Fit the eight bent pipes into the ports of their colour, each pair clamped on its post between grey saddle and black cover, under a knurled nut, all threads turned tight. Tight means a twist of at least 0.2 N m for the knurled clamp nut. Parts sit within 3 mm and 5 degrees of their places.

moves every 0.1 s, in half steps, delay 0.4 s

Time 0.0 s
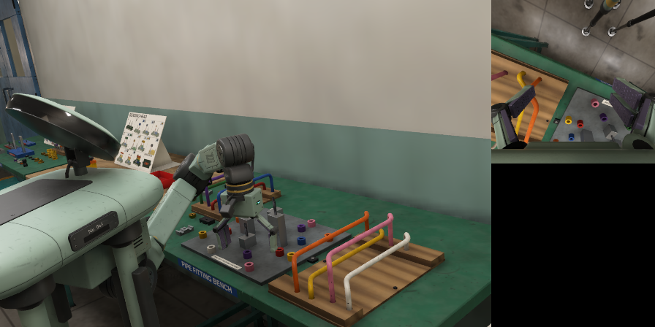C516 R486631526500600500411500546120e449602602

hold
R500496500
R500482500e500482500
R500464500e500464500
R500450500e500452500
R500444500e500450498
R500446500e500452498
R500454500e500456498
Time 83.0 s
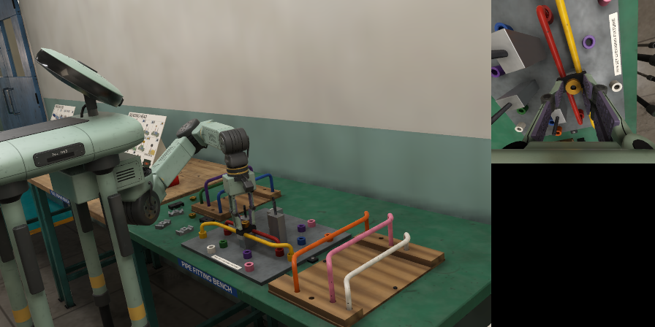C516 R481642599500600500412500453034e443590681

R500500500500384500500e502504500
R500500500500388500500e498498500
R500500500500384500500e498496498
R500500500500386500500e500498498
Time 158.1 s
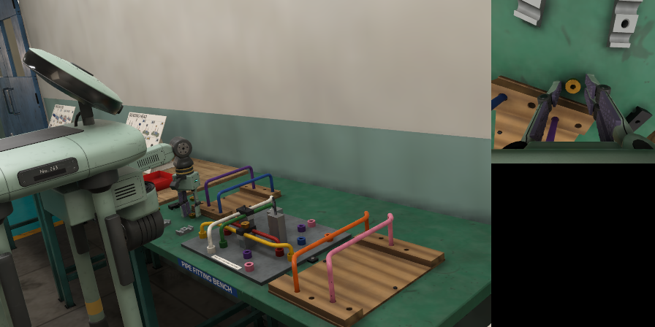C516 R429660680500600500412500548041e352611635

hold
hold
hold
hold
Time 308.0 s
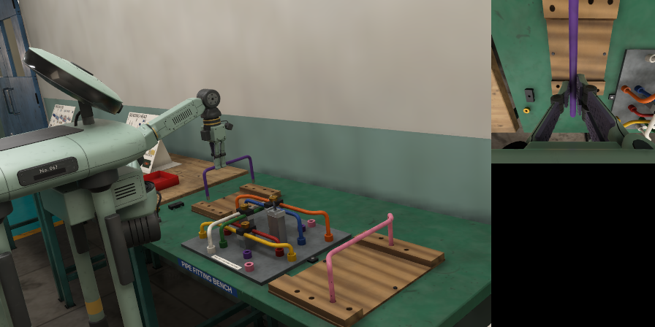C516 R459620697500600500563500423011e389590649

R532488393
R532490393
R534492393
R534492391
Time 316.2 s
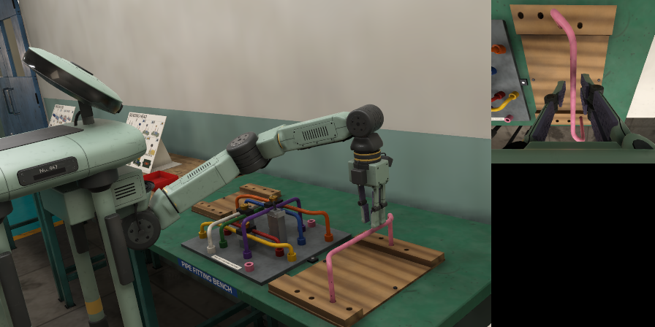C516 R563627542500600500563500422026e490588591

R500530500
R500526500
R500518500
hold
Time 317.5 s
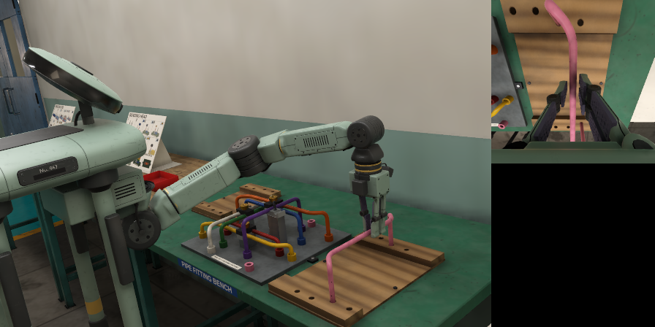C516 R563634542500600500563500422017e491591593

hold
hold
hold
R500488500
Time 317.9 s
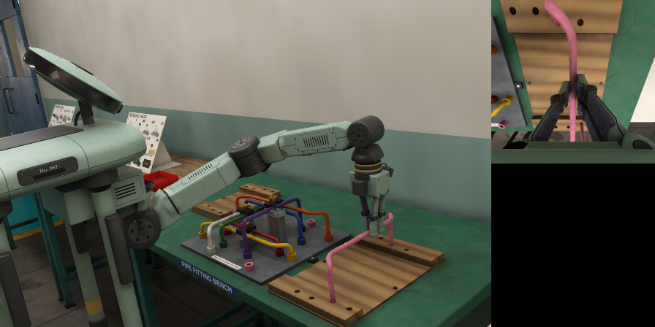C516 R563634542500600500563500422011e491591593

R500474500
R500454500
R496444504
R480444524
R461448545
R445458568
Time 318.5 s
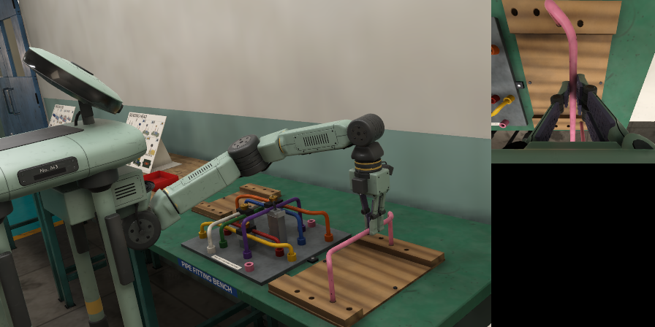C516 R564632542500600500563500422011e491590592

R434466579500500502500
R428474586
R426478588e439492591
R428482588
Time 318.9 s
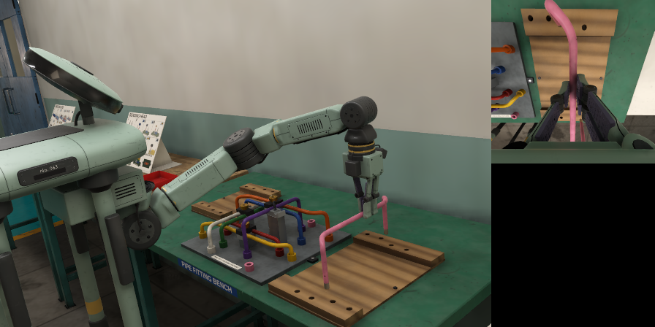C516 R560621546501600500563500422011e487585595

R426486588
R426488588
R426492588
R426500588
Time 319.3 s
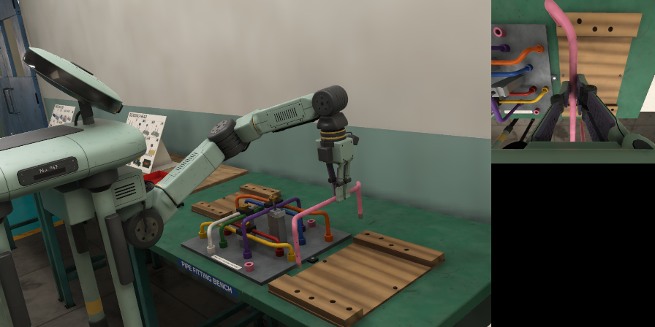C516 R545615563501600500563500422011e475581614

R430508583
R439522571e436526555
R450534558
R470546534
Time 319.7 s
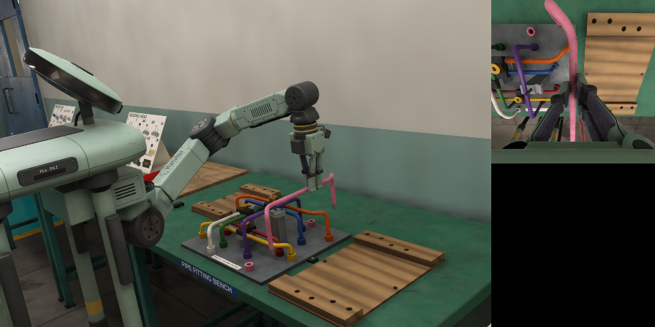C516 R530613581501600500563500422011e459580630

R487550517
R496540504
R500526500
R500512500
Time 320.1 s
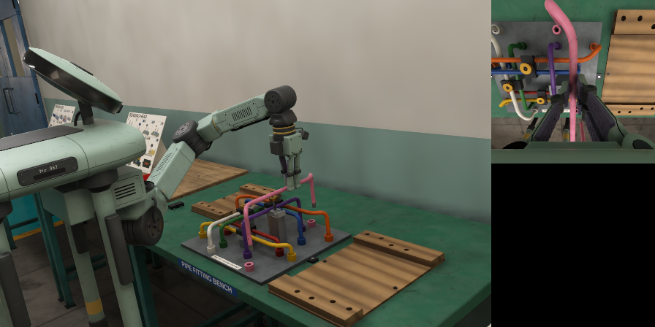C516 R517617595501600500563500422011e445585641

hold
hold
hold
hold
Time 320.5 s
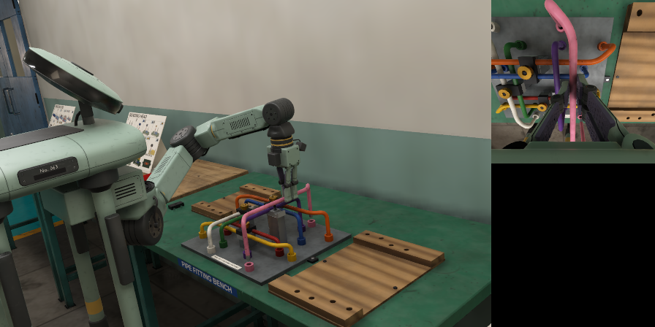C516 R516625597500600500563500422011e442589644

R500502498
R498506498
R498510498
R500510500
R500510500
R500510500
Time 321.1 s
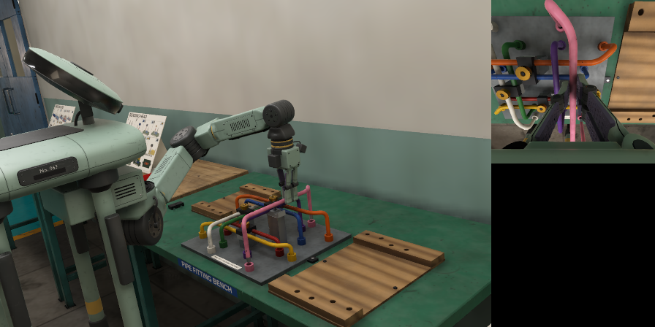C516 R516626597500600500563500422011e442589645

R500510500
R500510500
R500512500
R500512500
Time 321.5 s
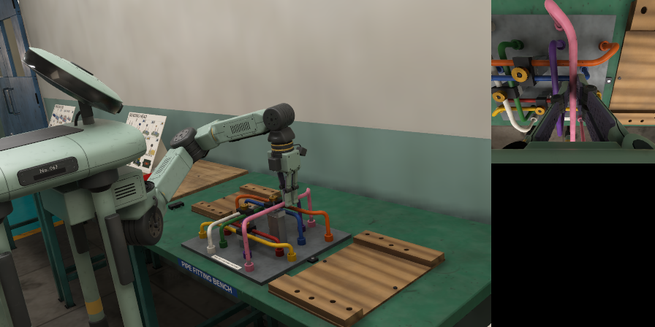C516 R515629597500600500563500422011e442590645

R500510500
R500510500
R500508500
hold
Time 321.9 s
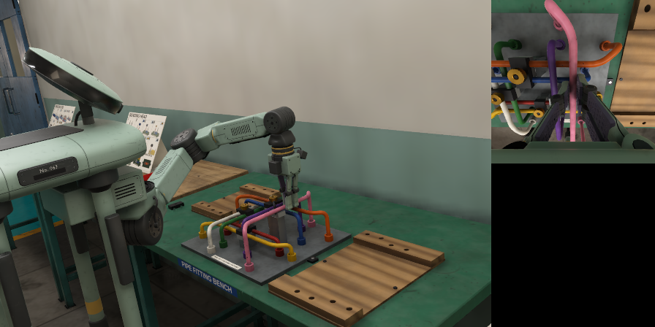C516 R516632597500600500563500422011e442592646

R500498500
hold
hold
hold
hold
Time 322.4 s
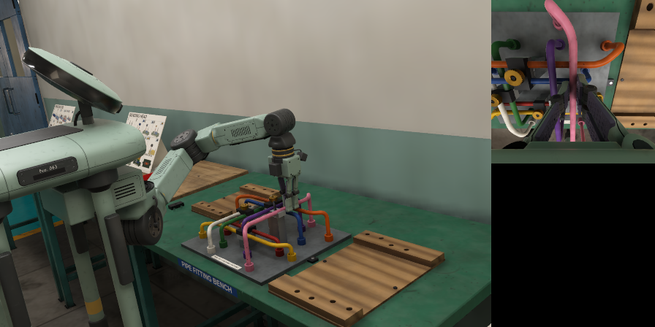C516 R515632597500600500563500422011e442592646

hold
R500500500500500500510
R500500500500500500508
hold
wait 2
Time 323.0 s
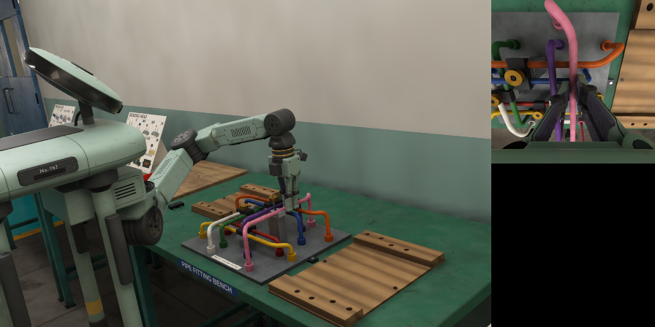C516 R515632597500600500563500422011e442592646

hold
R500488500
R500472500
R498452500
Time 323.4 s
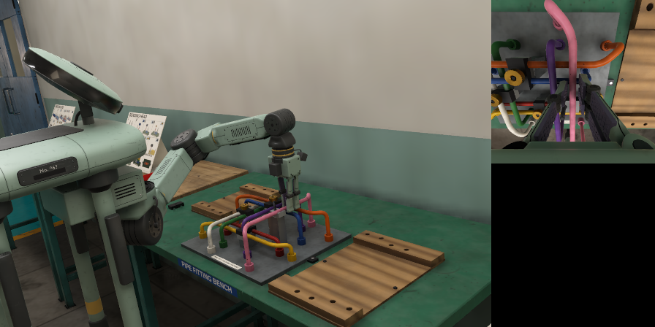C516 R515632597500600500563500422019e442592646

R494438504500498500540
R481440519500492500540
R465454539500486500540
R447472562500478500540
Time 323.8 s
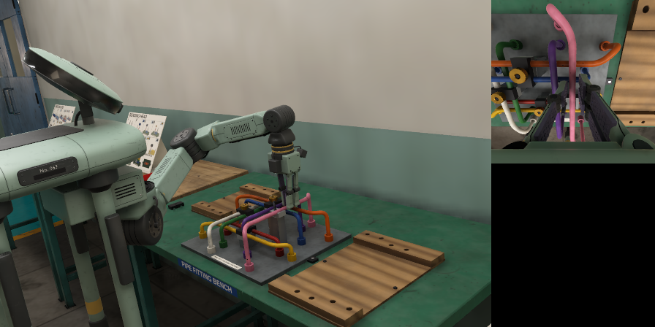C516 R516629597500600500563500422019e442591645

R434488577500472502538
R426500586500468502500e406514529
R426508586500468500500e406522525
R426514586500470500500
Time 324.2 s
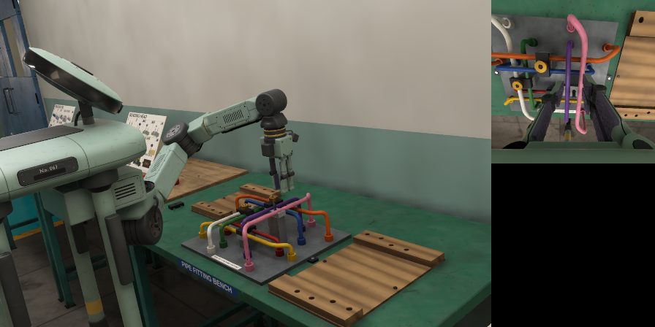C516 R510618603500600500568500427037e438585645

R424518586500470502500
R426520584500468502500e395494496
R426520584500468502500e395490488
R424518586500468502500
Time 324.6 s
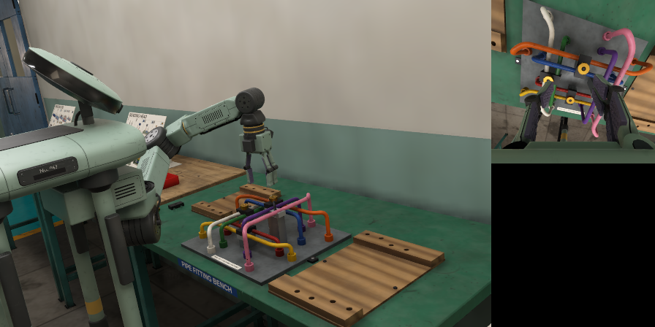C516 R495618620501600500583499444071e418588650

R424520588500468500500
R426520586500470500500
R426520584500470502500e422494472
R426520584502470502500e427488467
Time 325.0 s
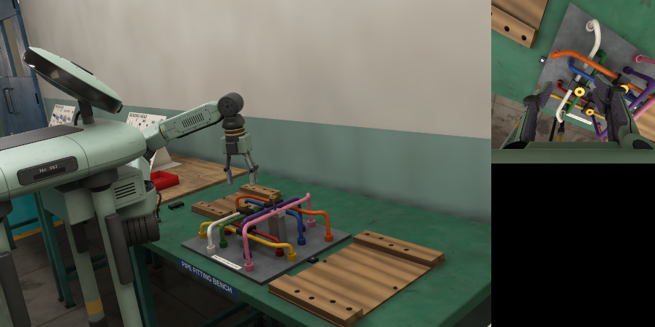C516 R479622637500600500593500464071e397589650

R424518586502468502500e436498471
R424518586502468500500
R426520586500470500500
R426520586500468500500
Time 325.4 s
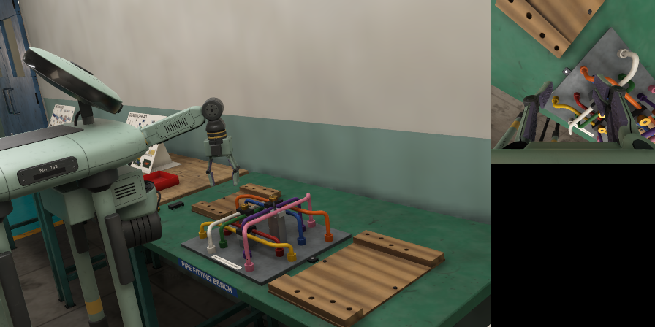C516 R464626654500600499599500485071e380592646

R426520586502468502500
R428518584502470502500
R426520586502470500500
R424522586502468500500
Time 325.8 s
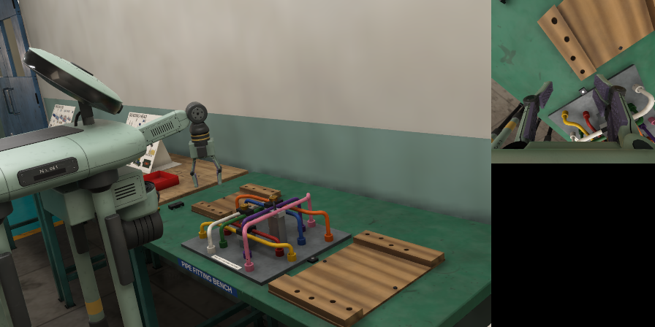C516 R448630672500600499600500508071e368593641

R426526584502468500500
R428530584502470502500
R432534581500472502500
R435542575500472500500
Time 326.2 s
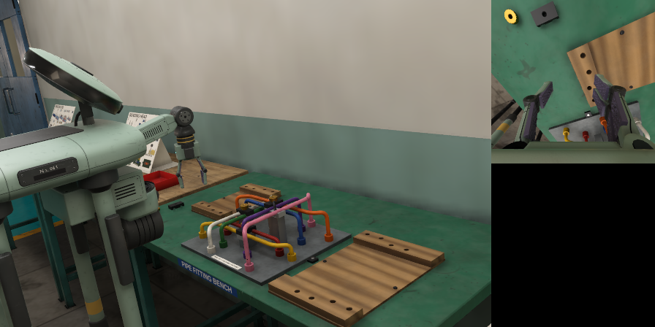C516 R432634689500600499596500530071e362596638

R445550564502476500500
R461556545502484500500
R480552528502492502500
R495540510502496502500
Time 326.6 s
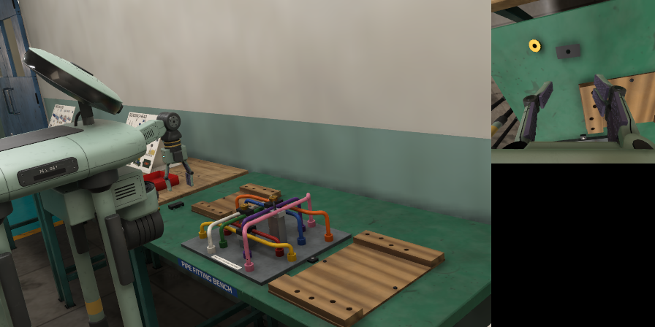C516 R417640706500600499587501549071e360599639

R500526504
R502514500
hold
hold
